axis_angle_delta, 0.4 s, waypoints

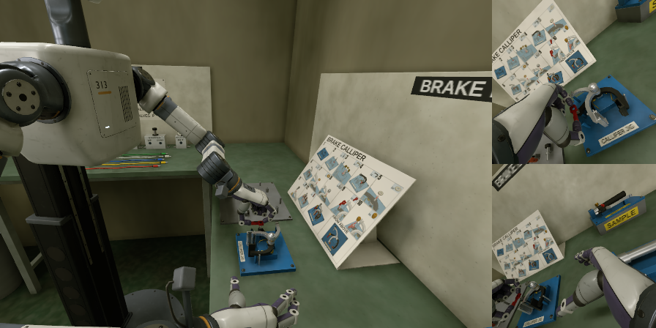R 538 -264 84, 18 91 -36, 98 -20 0, 96, tips 15 -12 123, 21 106 124, 4 106 125, -13 107 122, -28 104 102. L 523 -24 55, 12 -1 -99, -98 -18 -12, 20, tips 17 -22 107, 17 -71 108, 6 -45 63, -10 -42 56, -22 -42 51. Base. Camera 520 -575 474, -6 93 -37, 100 8 2

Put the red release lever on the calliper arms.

right position: 0.0 0.0 0.0; index: 0.0 0.0 0.0; ring: 0.0 0.0 0.0
left position: 0.0 -0.1 -0.9; rotation: -0.79 0.53 -0.31 0.1; gripper: 0.5; thumb: 0.0 -0.4 -0.1; index: 0.1 0.5 -0.2; middle: 0.0 0.0 0.0; ring: 0.0 0.0 0.0; little: 0.1 0.1 0.1
base: 0.0 0.0 0.0
